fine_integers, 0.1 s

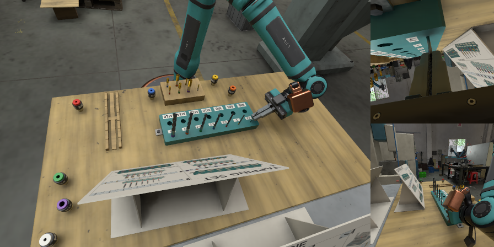R 519 61 65, -8 -86 -50, 100 -9 0, 3. Camera 751 -438 627, -46 33 -83, 45 89 11
51929,6141,6451,16628,15243,-9612,286

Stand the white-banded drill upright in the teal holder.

51897,6142,5640,16631,15248,-9618,0
